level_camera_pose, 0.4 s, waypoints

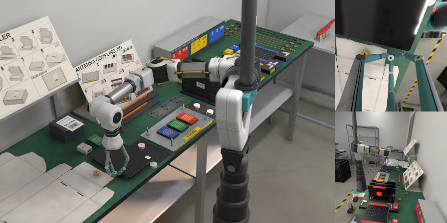R -225 1329 1555, 0 100 0, 59 0 -81, 15, tips 0 -15 199, 11 7 199, -11 7 199. Base. Camera 1368, 0 55 84, 100 0 0
R444832639500600500559500419015t500500500i500500500m500500500 B500500500

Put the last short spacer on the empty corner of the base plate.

R473822667500600500559500419000t500506498i493496497m508495497
